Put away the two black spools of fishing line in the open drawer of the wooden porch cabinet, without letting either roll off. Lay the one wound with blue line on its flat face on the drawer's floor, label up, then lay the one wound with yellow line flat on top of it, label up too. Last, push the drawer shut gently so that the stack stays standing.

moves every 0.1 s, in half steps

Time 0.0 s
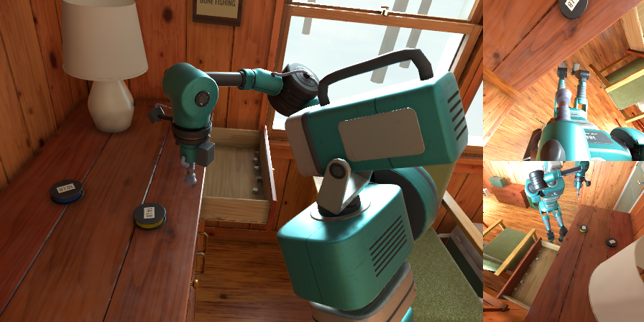C533 R485603383500600500540500591040e535571430

hold
R500504500
R500516500e494522504
R499530502e490544506
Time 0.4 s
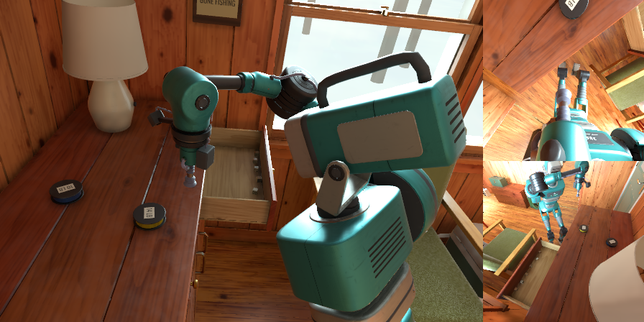C533 R485606383500600500540500591040e535573430

R499542502e488554507
R500550500498500499500e489556510
R500552500e489554510
R500546500e490548506
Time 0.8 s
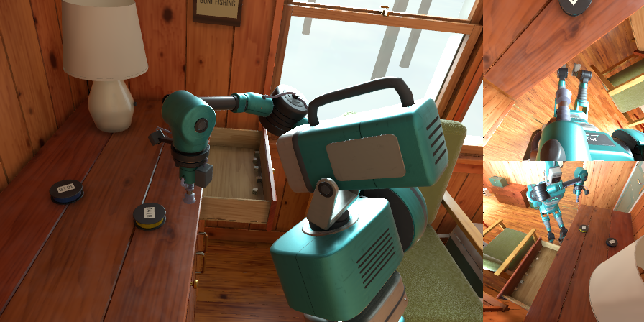C533 R485617384500600499540501591040e533585433

R500540500e491546505
R500542500e490548506
R500542500e490546506
R498538499e491542505
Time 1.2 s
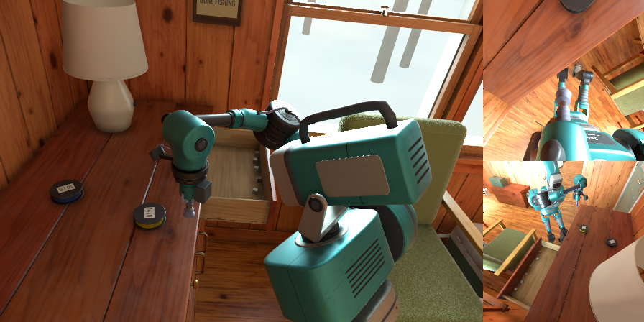C533 R485626384500600499540501591040e531596434

R500538500e491544505
R500542500e488550506
R500540500e488550506
R501530498502500501500e489544504
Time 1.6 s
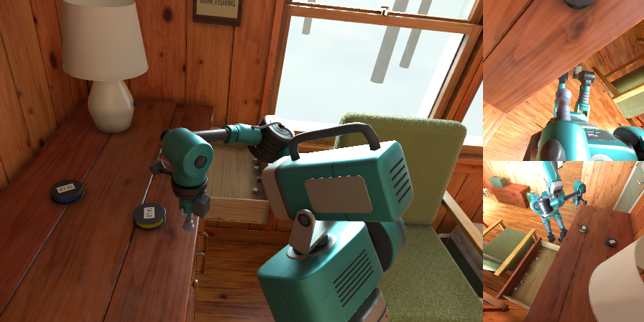C533 R484635384500600499540500591040e528606435

R503516499e491528500
R501504498e497512501
hold
R500500500
hold
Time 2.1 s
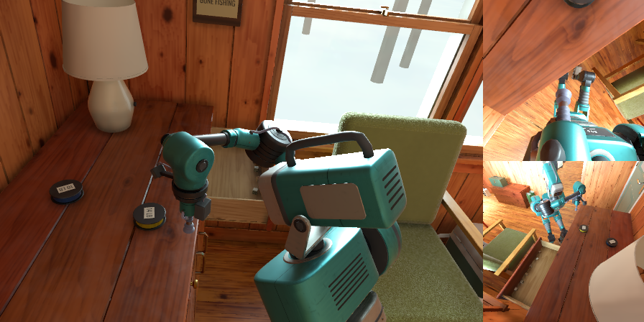C533 R485635383500600500540500592040e527610435

hold
R488502507502504505500
R474504518501508512500
R458504529502510519500
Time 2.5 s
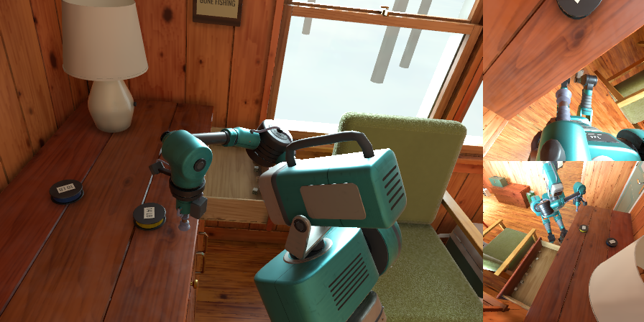C533 R481636386494600501544502590040e528610436

R445506536503514526500
R437506541503516530500
R433506544501518531500
R433504544501518531500
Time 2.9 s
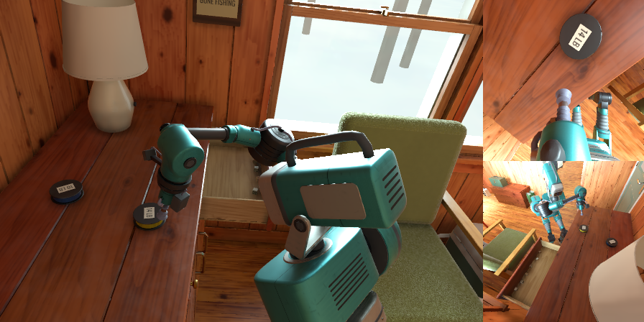C533 R467637395473596504554511584040e529610438

R435504544500516533500
R435506544500516533500
R433506544498516532500
R433504544497516534500
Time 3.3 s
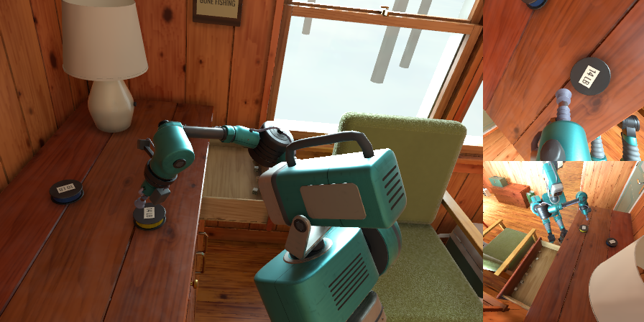C533 R452638404451587508559526577040e530613441

R434504542495516533500
R434506542495514533500
R433508544495514533500
R435506544493514534500
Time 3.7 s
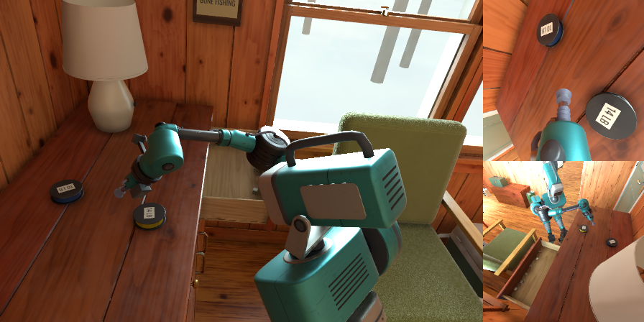C533 R437639414433573512559543569040e529618442

R433504544493512534500
R434504542493512534500
R437504541491512533500
R446504534493508530500
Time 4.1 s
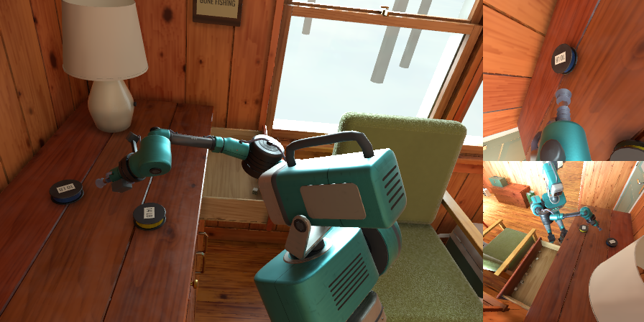C533 R423640423418556514552560561040e526624442

R457504526493506523500
R469502519495504515500
R481502511498502510500
R491500505
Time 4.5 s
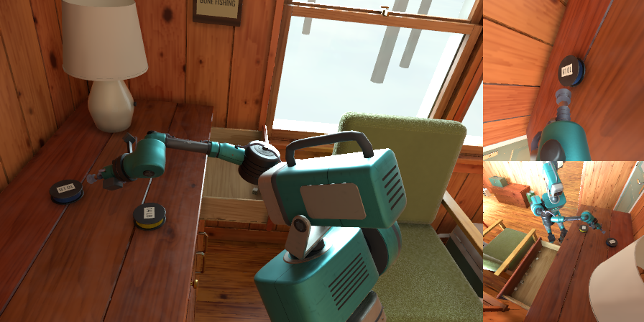C533 R418641427413548515547567557040e524628440

hold
hold
hold
R485512504501500503500
R464524510
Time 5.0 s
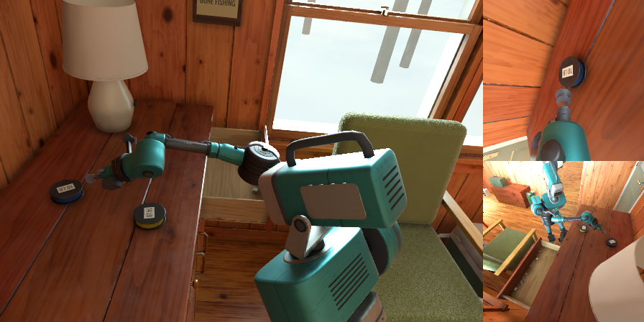C533 R417641427413547515546567558040e523628439

R446534512501502503500
R441536512502502505500
R458538509
R480534506
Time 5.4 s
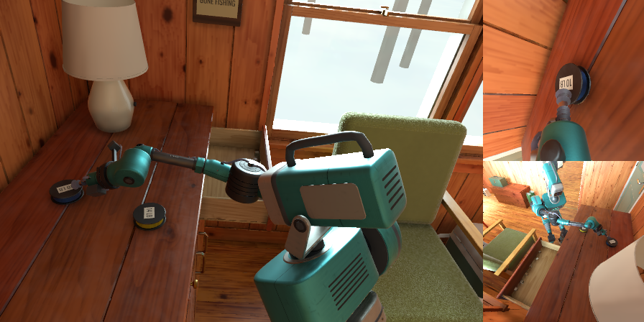C533 R405649430412545516545568558040e515635428

R496522505499500497500
R510514502498500490500
R524510505498502481500
R539508507498502472500
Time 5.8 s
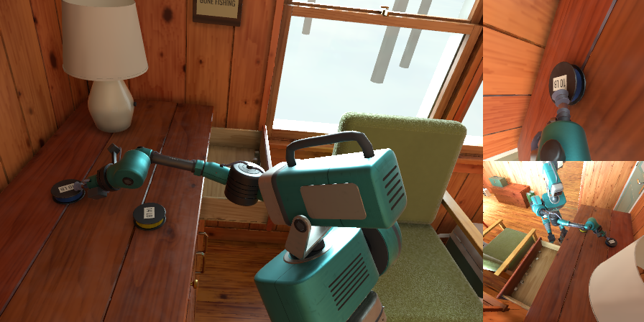C533 R407652430415551516550565557040e515635428

R546508506496502467500
R549508508497502465460
R550508506495500464500
R550508506495500464500
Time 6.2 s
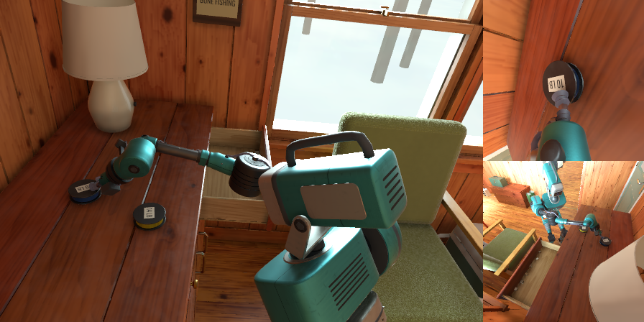C533 R417653431430570514565553555040e518631432

R550506506495500464500
R550508506495502464500
R550508506495502464500
R550506506495500464500
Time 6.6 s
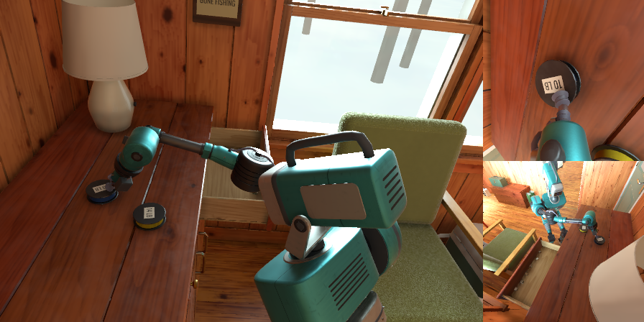C533 R428653433450586512577537553000e519628433

R552506507492500465500
R553506505492500465500
R550508506492500465500
R548508505491500467500
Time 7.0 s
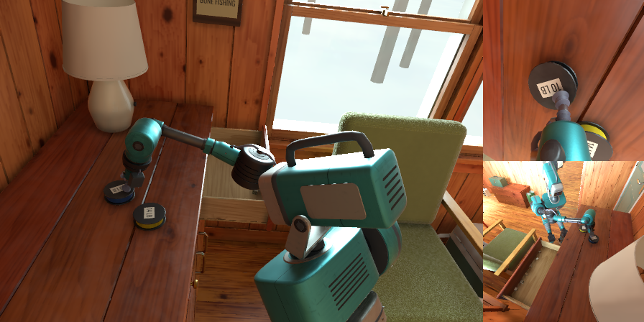C533 R439654434473596507583520551000e519626433

R540506504493500472500
R530504503496500480500
R517502501499500488500
R507496503
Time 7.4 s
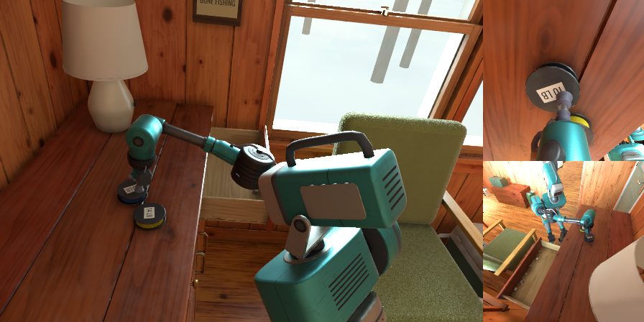C533 R445654435488599503586509551000e519625432

R505474504
R507454508
R516452514
R520464518
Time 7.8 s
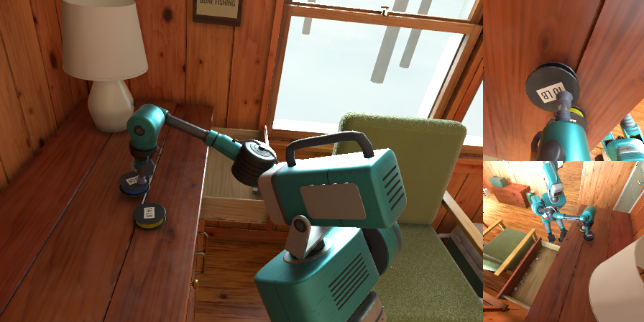C533 R447647436488599504586508551000e520621431

R514480513
R505494504
hold
hold
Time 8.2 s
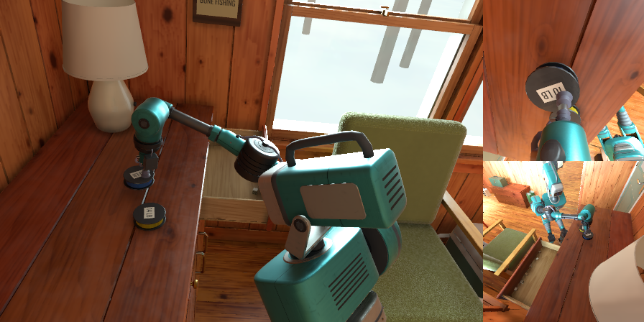C533 R449644438488599503586508551000e521620433

R514500513
R528500529
R546500548
R560500559
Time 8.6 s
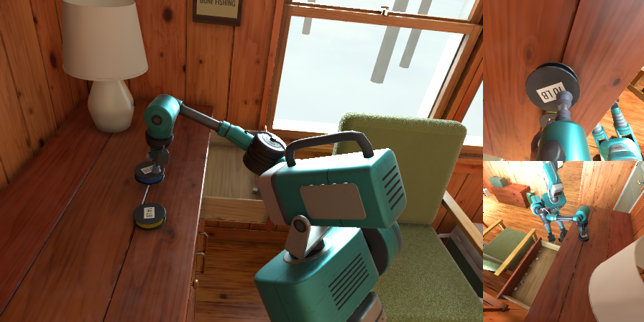C533 R457644446488599504586508551000e527621442

R570500568
R572500572
R571500574
R572500572
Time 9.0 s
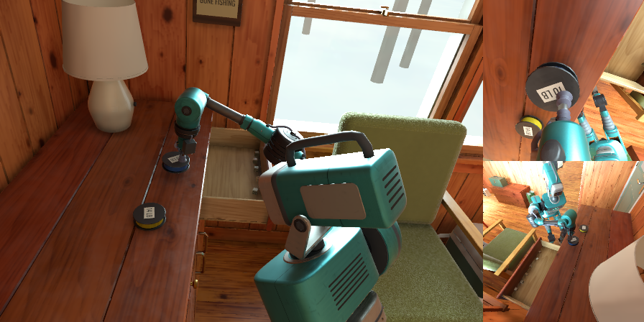C533 R473644462488599504586509551000e542623456

R576500569
R579500566499500497500
R583500559
R585500554499500497500
